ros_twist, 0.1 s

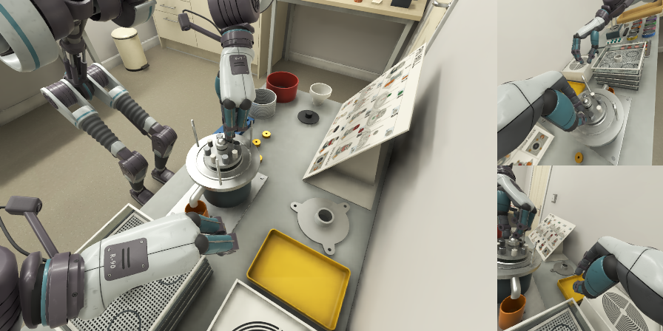R 857 -357 180, 15 46 -87, 69 58 43, 15, tips 21 40 153, 30 76 154, 6 75 154. L 746 -125 185, -6 -14 -99, -72 69 -5, 0, tips 22 -44 153, 25 -70 155, 9 -56 78. Base. Camera 978 -442 540, -31 55 -77, 86 50 1

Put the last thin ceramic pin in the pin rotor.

right_twist: {linear: {x: 0.000, y: 0.000, z: 0.000}, angular: {x: 0.00, y: 0.00, z: 0.00}}
right_gripper: {position: 0.015}
right_thumb: {thumb_x: 0.000, thumb_y: 0.000, thumb_z: 0.000}
right_index: {index_x: 0.000, index_y: 0.000, index_z: 0.000}
right_middle: {middle_x: 0.000, middle_y: 0.000, middle_z: 0.000}
left_twist: {linear: {x: -0.008, y: -0.001, z: -0.019}, angular: {x: 0.00, y: 0.00, z: 0.00}}
left_gripper: {position: 0.000}
left_thumb: {thumb_x: 0.000, thumb_y: 0.000, thumb_z: 0.000}
left_index: {index_x: 0.000, index_y: 0.000, index_z: 0.000}
left_middle: {middle_x: 0.000, middle_y: 0.000, middle_z: 0.000}
cmd_vel: {linear: {x: 0.000, y: 0.000}, angular: {z: 0.00}}
